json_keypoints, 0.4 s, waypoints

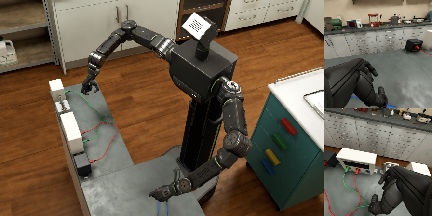R 436 -401 202, -1 52 -85, 77 -54 -34, 18, tips 14 18 90, 14 61 91, 6 37 62, -8 34 55, -18 33 50. L 543 228 107, -13 -56 -82, -98 18 4, 18, tips 13 -18 90, 14 -61 92, 5 -37 62, -8 -34 56, -18 -33 50. Base. Camera 1203 797 1670, -50 -44 -74, -72 69 7
{"right": {"points": [437.2, -463.5, 304.9, 421.7, -390.9, 208.7, 450.9, -411.3, 196.0], "thumb": [13.7, 18.3, 90.3], "index": [13.8, 60.8, 91.3], "middle": [5.6, 36.7, 62.1], "ring": [-8.2, 34.2, 55.1], "little": [-18.0, 32.7, 50.0]}, "left": {"points": [559.4, 295.5, 204.7, 524.7, 231.3, 107.5, 562.0, 224.4, 106.2], "thumb": [13.5, -18.1, 90.2], "index": [13.8, -60.6, 91.7], "middle": [5.1, -36.6, 62.4], "ring": [-8.4, -33.8, 55.7], "little": [-17.9, -32.7, 50.4]}, "base": [0.0, 0.0, 0.000]}

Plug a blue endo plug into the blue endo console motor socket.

{"right": {"points": [437.2, -463.8, 305.1, 421.7, -391.0, 209.0, 451.1, -411.6, 196.3], "thumb": [13.6, 17.9, 90.4], "index": [13.2, 60.9, 91.4], "middle": [5.7, 37.1, 61.5], "ring": [-8.2, 34.3, 55.2], "little": [-17.8, 32.7, 50.0]}, "left": {"points": [555.2, 298.9, 143.1, 511.6, 248.2, 41.7, 547.9, 237.7, 38.4], "thumb": [13.3, -18.0, 90.7], "index": [13.8, -60.8, 92.2], "middle": [5.1, -36.7, 61.8], "ring": [-8.8, -33.4, 55.3], "little": [-17.6, -32.4, 50.7]}, "base": [0.2, -0.1, 0.000]}
